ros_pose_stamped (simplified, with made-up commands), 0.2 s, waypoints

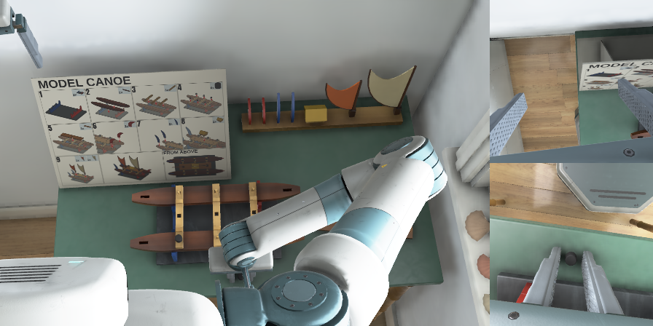R 303 -200 13, 0 0 -100, 9 100 0, 30. L 711 218 359, 0 0 -100, 0 -100 0, 128. Base. Camera -23 -158 1362, 41 -6 -91, -15 -99 0
right_pose: {position: {x: 0.3034, y: -0.2000, z: 0.0133}, orientation: {x: 0.045, y: 0.999, z: 0.001, w: 0.000}}
right_gripper: {position: 0.0299}
left_pose: {position: {x: 0.7113, y: 0.2175, z: 0.3591}, orientation: {x: -1.000, y: 0.000, z: 0.001, w: 0.000}}
left_gripper: {position: 0.1280}
base: {forward: 0.0000, left: 0.0000, turn_left: 0.000}

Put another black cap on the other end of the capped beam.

right_pose: {position: {x: 0.3031, y: -0.2009, z: 0.0136}, orientation: {x: 0.045, y: 0.999, z: 0.001, w: 0.000}}
right_gripper: {position: 0.0000}
left_pose: {position: {x: 0.7111, y: 0.2172, z: 0.3594}, orientation: {x: -1.000, y: 0.000, z: 0.001, w: 0.000}}
base: {forward: 0.0000, left: -0.0001, turn_left: 0.000}
